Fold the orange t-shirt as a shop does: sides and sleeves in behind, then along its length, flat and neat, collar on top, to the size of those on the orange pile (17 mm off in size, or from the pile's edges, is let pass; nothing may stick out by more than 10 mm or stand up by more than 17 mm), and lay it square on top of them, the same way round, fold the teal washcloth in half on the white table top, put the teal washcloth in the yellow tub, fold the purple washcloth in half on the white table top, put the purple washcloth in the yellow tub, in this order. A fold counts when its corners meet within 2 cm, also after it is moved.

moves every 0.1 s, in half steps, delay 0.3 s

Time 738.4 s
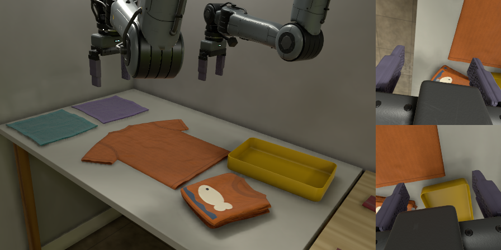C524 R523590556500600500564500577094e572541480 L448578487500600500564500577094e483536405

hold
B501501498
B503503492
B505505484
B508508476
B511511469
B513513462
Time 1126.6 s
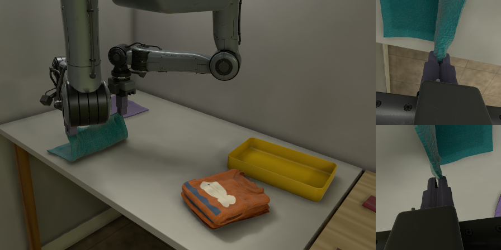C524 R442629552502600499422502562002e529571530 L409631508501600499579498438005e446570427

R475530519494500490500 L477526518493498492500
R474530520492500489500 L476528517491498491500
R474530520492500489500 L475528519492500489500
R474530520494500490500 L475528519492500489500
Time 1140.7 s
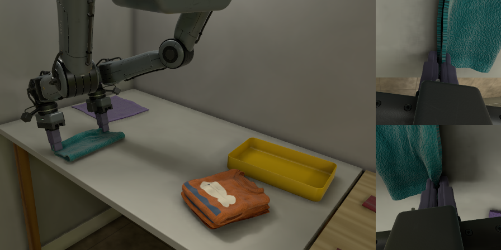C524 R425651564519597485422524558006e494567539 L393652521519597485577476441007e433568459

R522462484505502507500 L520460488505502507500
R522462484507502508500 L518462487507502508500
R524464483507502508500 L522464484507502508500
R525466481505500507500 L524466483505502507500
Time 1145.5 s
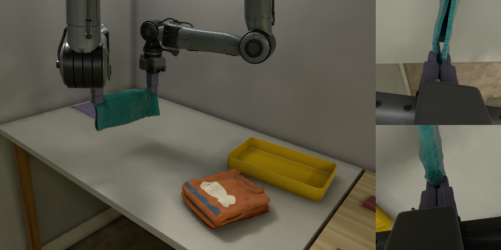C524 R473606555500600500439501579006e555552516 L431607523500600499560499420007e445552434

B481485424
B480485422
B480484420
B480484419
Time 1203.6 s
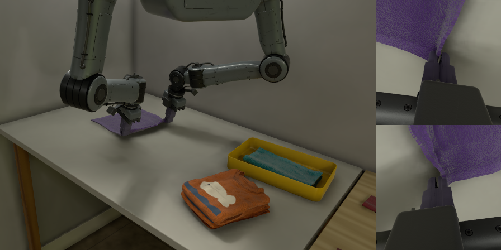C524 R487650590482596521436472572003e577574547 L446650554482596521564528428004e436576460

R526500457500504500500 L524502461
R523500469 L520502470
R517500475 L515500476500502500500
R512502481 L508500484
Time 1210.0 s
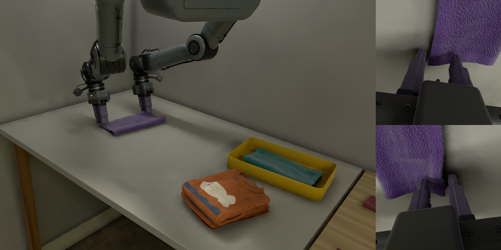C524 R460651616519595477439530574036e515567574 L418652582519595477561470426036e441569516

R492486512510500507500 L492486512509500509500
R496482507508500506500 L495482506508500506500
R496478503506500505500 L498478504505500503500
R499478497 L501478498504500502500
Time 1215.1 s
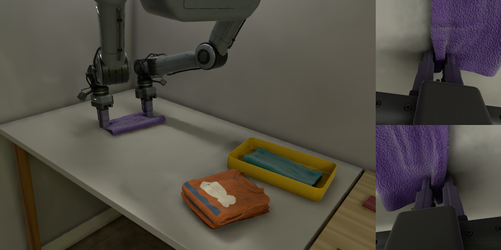C524 R462655612513598485438520576016e522572567 L421655579513598485562480424016e445573508

R505506494495500497500 L504506493495500497500
R505504496495500497493 L504506493495500497493
R505506496497500496493 L504506493496500498493
R504506497498500499494 L503508495498500499494
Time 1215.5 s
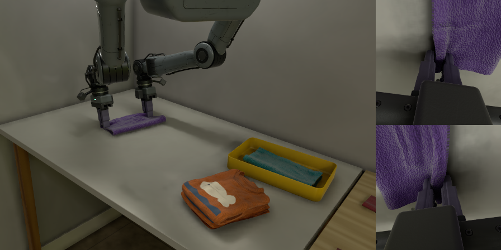C524 R463655612515597482438523575014e521571567 L422655579515597482562477425014e445572509

R504504497500500500494 L503508495500502500495
R504504497500500500495 L503508495500502500495
hold
hold
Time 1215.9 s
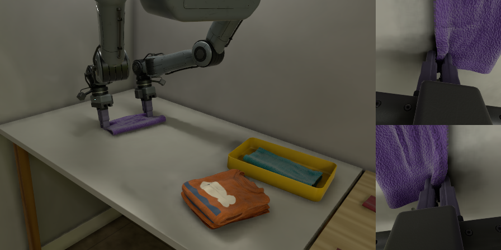C524 R463655612516597480439526574010e520571568 L422655578517597480562474426010e444572510

hold
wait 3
R504498497 L503500495
R505488496502500501500 L505490496502500501500
R505474494504500502500 L506474492503500504500
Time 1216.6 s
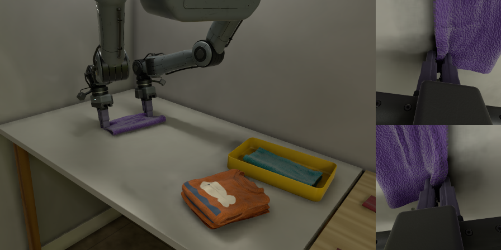C524 R463655612516597480439526575010e520571568 L422655578517597480561474425010e444572510

R509460491505500503500 L507460490504500505500
R516454481506502505500 L513454484506502505500
R524454470508504506500 L520452474508504506500
R531458462510504507500 L527458469510504507500
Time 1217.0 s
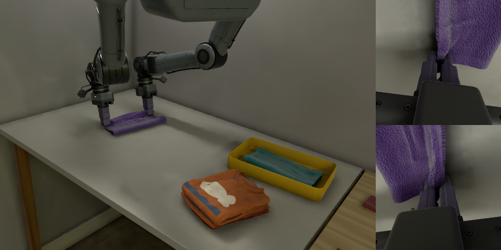C524 R464650611515597482438524575010e523572566 L423651577515597482562477425010e445573507

R532462460512504508500 L528462467510504507500
R533464463512504508500 L528464467510504507500
R533468461509504509500 L528466467512506508500
R532474460509504509500 L529472465512504508500
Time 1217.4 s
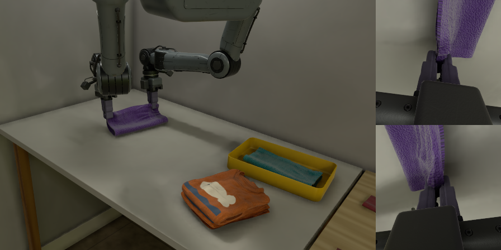C524 R469640604509599488439515578010e534577557 L427641572509599488561485422010e448577494

R531480462512504508500 L528480467510504507500
R524486472509504505500 L521486477508504506500
R515492483505502503500 L514492487
R504496493 L505496496502500501500
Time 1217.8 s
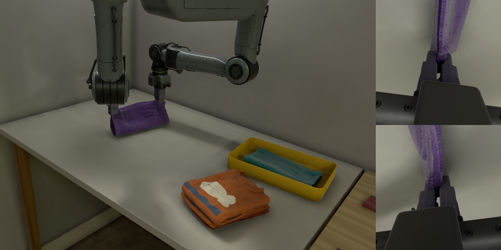C524 R477633594501600498441503581010e553578546 L434633563502600498559497419010e449578476

hold
hold
R499500502
hold
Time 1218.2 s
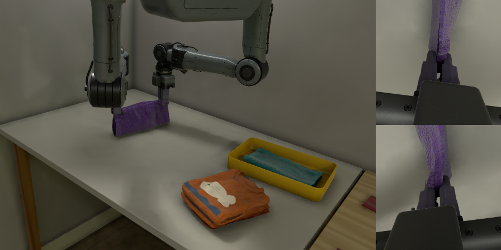C524 R479632592500600500442500581010e557578545 L436632561500600500558500419010e448578472

hold
hold
R500496500 L500498500
R500486500e500486500 L500486500e496486498
R500472500e500468500 L500470500e496468498
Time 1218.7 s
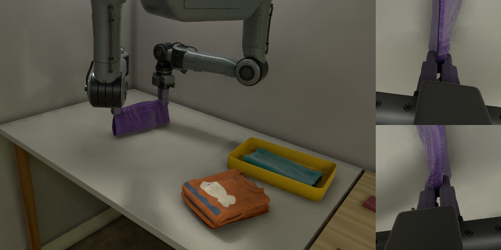C524 R479632592500600500442500581010e557578545 L436632561500600500558500419010e448578472

R500458500e500458500 L498458499e498458499
R500450500e500458500 L498450499e498458499
R500450500e500460500 L500450500e498460499
R500458500e499460502 L500458500e498460499
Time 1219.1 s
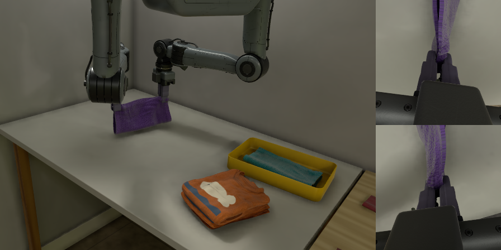C524 R479627592500600500442500581010e557575545 L436627561500600500558500418010e447575472

R500462500e500460500 L500462500e500460500
R500462500e500460500 L500462500e500460500
R500462500e500460500 L500462500e500460500
R500462500e500460500 L500462500e500460500
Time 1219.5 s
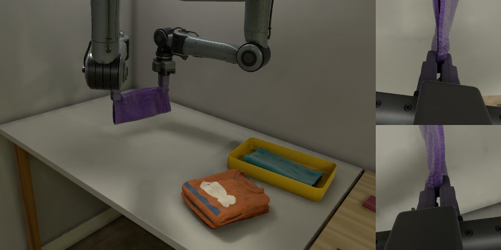C524 R479617592500600500442500581010e557566545 L436617561500600500558500418010e447566472

R500468500e500460500 L500468500e503460499
R500482500e500470500 L500482500e504470500
Re500488500
hold
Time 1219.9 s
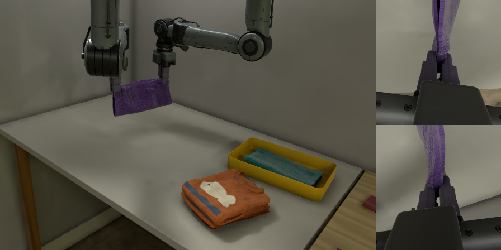C524 R479608592500600500442500581010e557557545 L436608561500600500558500418010e447557472

hold
hold
hold
hold
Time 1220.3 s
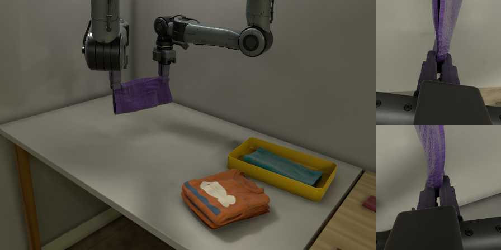C524 R479607592500600500442500581010e557553545 L436607561500600500558500419010e448553472

hold
hold
hold
B498501498
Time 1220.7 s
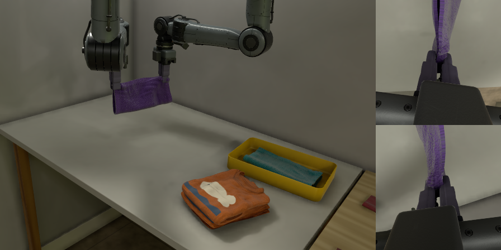C524 R479607592500600500442500581010e557553545 L436607561500600500558500419010e448553472

B493502489
B484505474
B474509459
B466513447
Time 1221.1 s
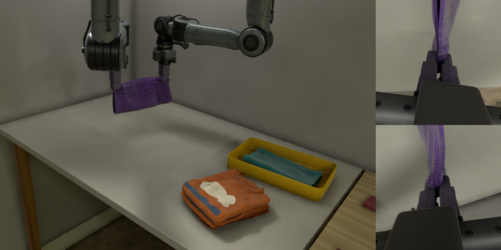C524 R480607591500600500443500582010e558553543 L437607561500600500557500418010e448553472

B461516438
B458517432
B458516432
B461515436
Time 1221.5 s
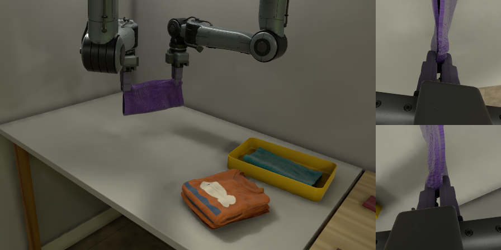C524 R498607579500600500456500590010e566553520 L450607556500600500544500410010e446553466

B465514443
B472511454
B481508468
B490504484
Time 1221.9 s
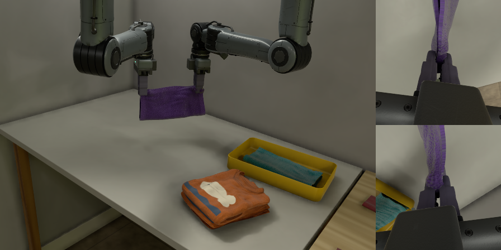C524 R515607563500600500473500596010e572553496 L464607549500600500527500404010e445553462

B497500493
B499496490
B496493478
B493490466
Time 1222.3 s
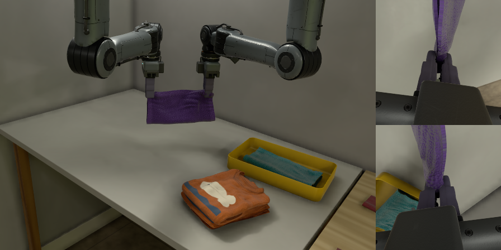C524 R521607554500600500481500598010e573553480 L470607544500600500519500402010e443553458

B490487456
B488484447
B487482439
B485481432
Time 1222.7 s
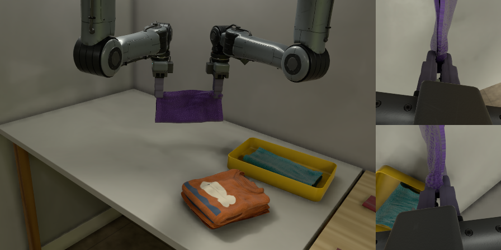C524 R532607552500600500489500599010e577553475 L480607546500600500511500401010e446553462

L500500500 B484480427
B483479425
B483478424
B483478424
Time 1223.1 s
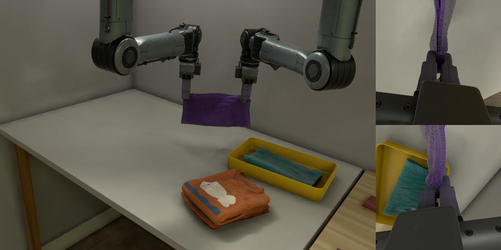C524 R557607541500600500508500600010e586553458 L505607545500600500491500400010e455553469

B484479426
B485481430
B486482435
B487483442
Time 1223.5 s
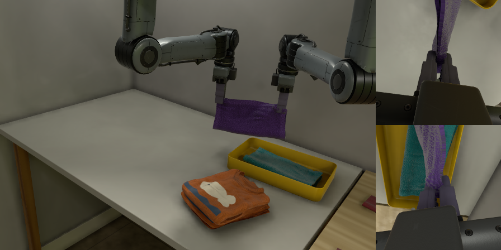C524 R588607518500600500534500594010e593553428 L538607536500600500466500406010e471553477

B489485450
B492489460
B494492470
B496494481
